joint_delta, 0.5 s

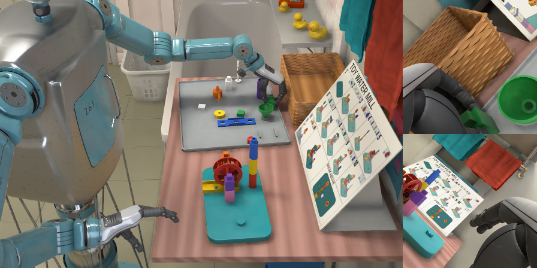R joints 46 74 -118 131 -79 -59 125, 310 -206 99, 60 30 -74, 66 34 67, 96, tips 15 -12 123, 21 106 124, 4 106 125. L joints 28 42 -8 67 44 -55 -5, 541 495 43, 0 0 -100, -100 -9 0, 19, tips 15 -28 124, 21 -62 125, 4 -63 125. Torso joints 396. Base. Camera 578 -925 930, -16 79 -59, 98 18 -4

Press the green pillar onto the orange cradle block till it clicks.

R500500500500500500501500t500500500i500500500m500500500 L480533514677471378621485t503472490i499519493m500508496 B500500500
